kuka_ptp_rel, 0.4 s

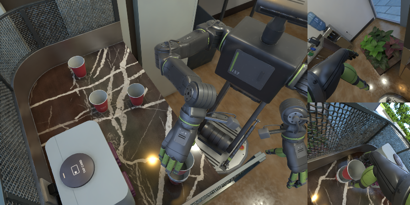R joints 103 7 -71 64 -113 88 -136, 599 18 1166, -1 0 -100, 98 19 -1, 65, tips 15 6 124, 21 87 125, 4 86 125, -12 81 122, -27 83 110. L joints 137 52 -118 129 91 -105 128, 379 277 1083, -1 -1 -100, -47 -88 2, 96, tips 15 13 123, 21 -106 124, 4 -106 125, -12 -107 121, -28 -104 102. Torso joints 405. Base. Camera 819 108 1822, -41 -36 -84, -66 75 -1

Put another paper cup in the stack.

R: PTP_REL {A1 -5.12, A2 2.40, A3 -2.69, A4 6.55, A5 -2.71, A6 -3.30, A7 4.21}
R: GRIP(62.3)
